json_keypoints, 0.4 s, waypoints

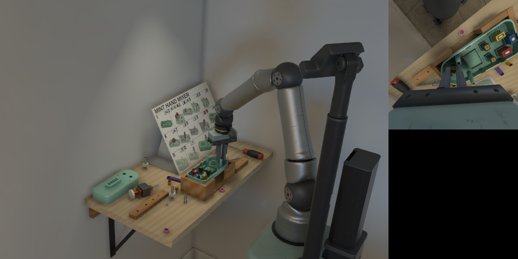R 453 -179 105, 0 0 -100, 51 86 0, 13. Base. Camera -376 1331 1080, 48 -75 -44, -83 -55 4
{"arm": {"points": [453.5, -179.1, 225.4, 445.0, -192.9, 105.3, 461.6, -164.8, 105.4]}, "base": [0.0, 0.0, 0.000]}

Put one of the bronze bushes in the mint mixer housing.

{"arm": {"points": [453.0, -177.9, 213.9, 447.9, -186.7, 93.9, 458.4, -169.6, 93.9]}, "base": [0.0, -0.2, 0.000]}
